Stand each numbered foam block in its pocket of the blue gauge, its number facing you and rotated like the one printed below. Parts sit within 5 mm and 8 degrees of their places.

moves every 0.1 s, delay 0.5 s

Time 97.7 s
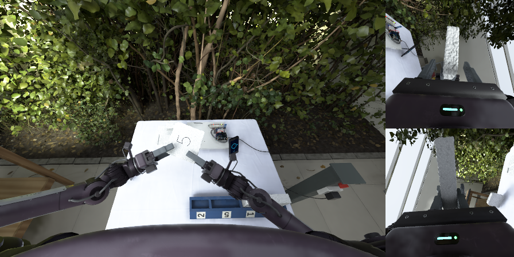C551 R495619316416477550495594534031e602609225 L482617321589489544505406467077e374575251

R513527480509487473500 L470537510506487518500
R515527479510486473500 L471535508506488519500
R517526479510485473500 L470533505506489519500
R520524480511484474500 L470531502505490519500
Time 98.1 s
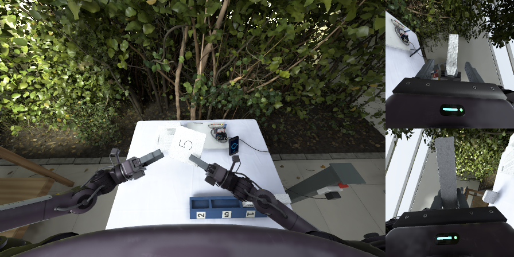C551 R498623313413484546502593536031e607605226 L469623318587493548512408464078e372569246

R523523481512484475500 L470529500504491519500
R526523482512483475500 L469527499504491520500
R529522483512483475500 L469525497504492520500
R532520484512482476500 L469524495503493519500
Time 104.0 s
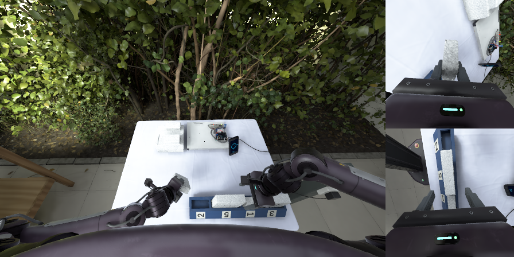C551 R552655287475597500499500600077e628570246 L487671304525583550551444565032e390603248

R499497499 L519502481479489490500
L517503482481490490500
R499498499 L514505484483491491500
R499497499 L509507488487493493500
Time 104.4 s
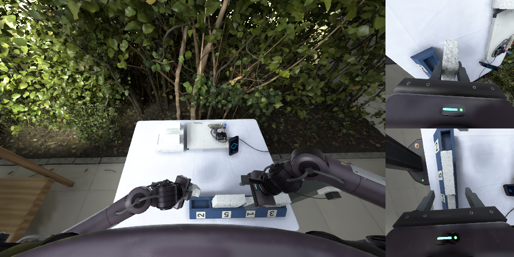C551 R552654287475597500499500600077e628569246 L497668297532589531528460587032e403614236

R499497500 L506508491491495495500
R499498500 L502507495495498497500
L500505498498499498500
R499499499
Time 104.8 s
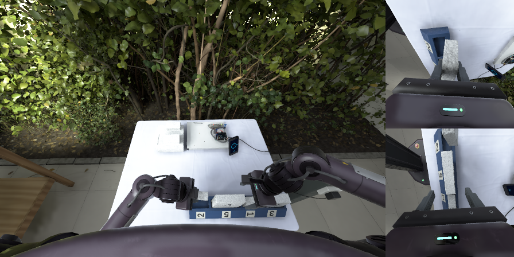C551 R552653287475597500499500600077e628569246 L505668290543590511508485599032e426623224

hold
hold
hold
hold
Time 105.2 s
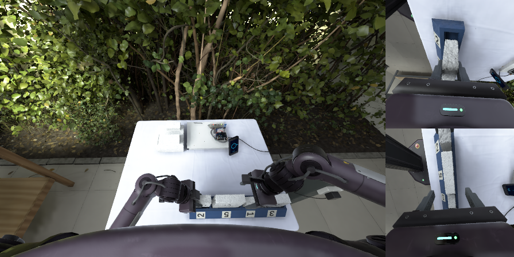C551 R552652287475597500499500600077e628569246 L508672286550587501499499600032e432624223

L499500499
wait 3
L498502500
L498506500
L499509500
L499511499
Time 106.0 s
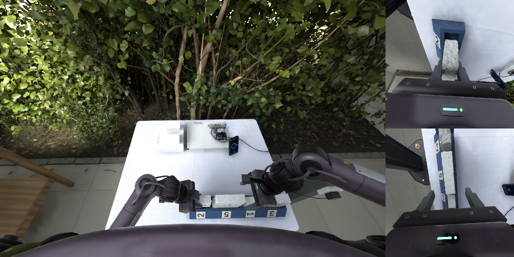C551 R552652287475597500499500600077e628569246 L508673286550587501498500600032e431623222

L499512499
L499511499
L499508499500499500500
L499504499500499500517
L499502499500500500500
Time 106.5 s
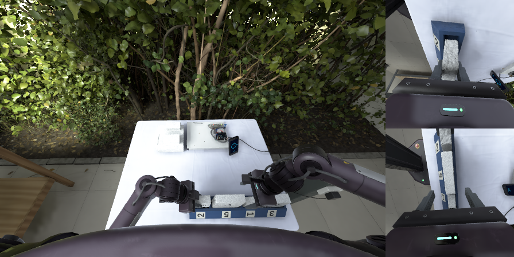C551 R552652287475597500499500600077e628569246 L508675286550586501499500600032e430623222

hold
hold
hold
hold
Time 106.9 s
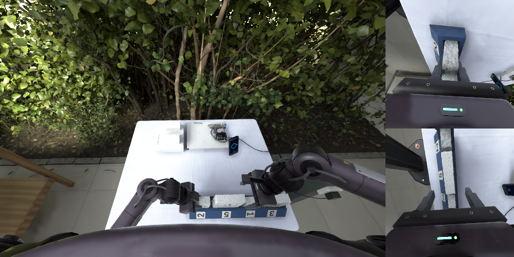C551 R552652287475597500499500600077e628569246 L508680286550587501498500600032e429623222

L499498499500500500528
L498493499
L496487499
L494478499
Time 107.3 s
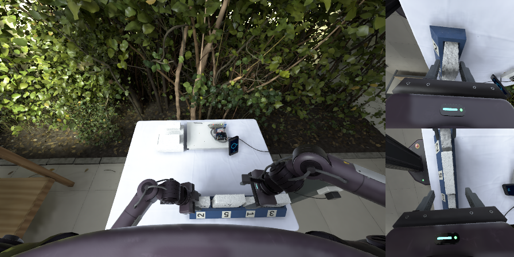C551 R552652287475597500499500600077e628569246 L508681286550587501498500600049e429623222

L492470499
L492470500e495502517
L493475500e485500524
L496479499e478498529
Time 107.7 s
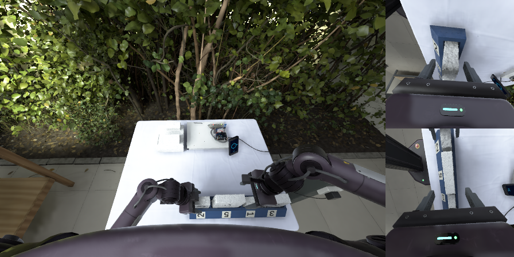C551 R552652287475597500499500600077e628569246 L508679286550587501498500600076e429623222

L498481499e474495533
L499485499e477494530
L499489499e484495522
L500493499e489496515
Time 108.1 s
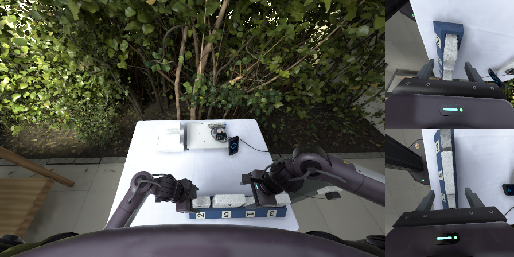C551 R552652287475597500499500600077e628569246 L505668286550587501498500600077e429623225

L500496499e493497510
Le496498505
hold
hold
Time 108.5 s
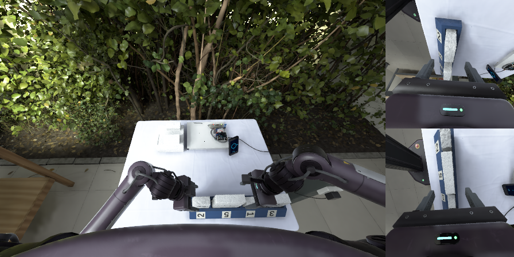C551 R552652287475597500499500600077e629569246 L504660286550587501498500600077e419622237

hold
hold
hold
hold
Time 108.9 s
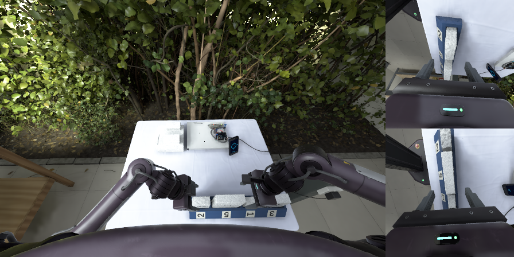C551 R552652287475597500499500600077e628568246 L504658286550587501498500600077e415620241

hold
hold
hold
hold
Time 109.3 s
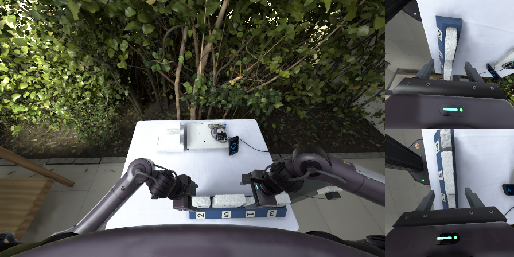C551 R552652287475597500499500600077e628568246 L504658286550587501498500600077e415620241

hold
hold
hold
hold
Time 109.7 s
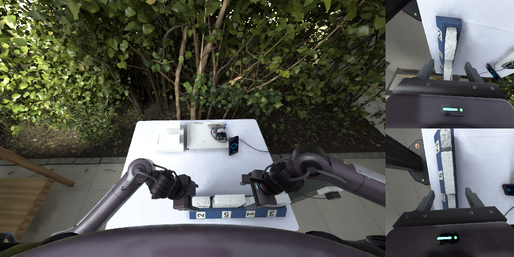C551 R552652287475597500499500600077e628568246 L504658286550587501498500600077e415620241

done
